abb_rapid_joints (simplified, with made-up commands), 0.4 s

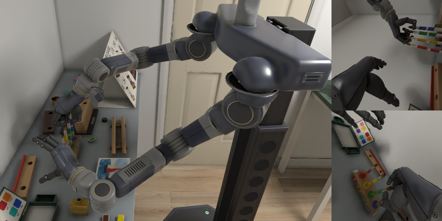R joints 36 66 -80 89 41 -66 26, 587 -113 149, 9 -11 -99, 91 40 3, 11, tips 17 29 106, 18 65 108, 7 44 74, -10 40 66, -21 39 60. L joints -40 39 81 77 62 -79 -135, 632 104 179, 88 -32 -34, -3 69 -72, 96, tips 15 12 123, 21 -106 124, 4 -106 125, -13 -107 122, -28 -104 102. Torso joints 606. Base. Camera 410 777 788, -17 -82 -54, -98 16 7
T_ROB_R: MoveAbsJ [36.0,65.8,-80.2,89.3,41.5,-66.4,26.3], v10, fine, tool0;
T_ROB_R: g_MoveTo 10.6;
T_ROB_R: Set_thumb [17.4,29.0,106.3];
T_ROB_R: Set_index [17.8,65.2,108.0];
T_ROB_R: Set_middle [6.6,43.9,73.7];
T_ROB_R: Set_ring [-9.8,40.0,66.1];
T_ROB_R: Set_little [-21.1,39.2,59.7];
T_ROB_L: MoveAbsJ [-39.9,38.9,81.2,76.5,61.9,-78.7,-134.8], v10, fine, tool0;
T_ROB_L: g_MoveTo 96.0;
T_ROB_L: Set_thumb [15.0,12.0,123.1];
T_ROB_L: Set_index [21.1,-105.7,124.2];
T_ROB_L: Set_middle [4.0,-106.2,125.3];
T_ROB_L: Set_ring [-12.5,-106.9,121.5];
T_ROB_L: Set_little [-28.1,-104.4,102.2];
Set_torso [605.7];
Set_base [0.0,0.0,0.0];

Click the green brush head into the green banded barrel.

T_ROB_R: MoveAbsJ [36.0,65.8,-80.2,89.5,41.1,-66.5,26.6], v10, fine, tool0;
T_ROB_R: g_MoveTo 4.3;
T_ROB_R: Set_thumb [17.3,32.5,106.3];
T_ROB_R: Set_index [17.8,60.7,108.0];
T_ROB_R: Set_middle [6.6,43.9,73.8];
T_ROB_R: Set_ring [-9.8,39.9,66.0];
T_ROB_R: Set_little [-21.7,39.3,59.2];
T_ROB_L: Set_index [21.1,-105.6,124.2];
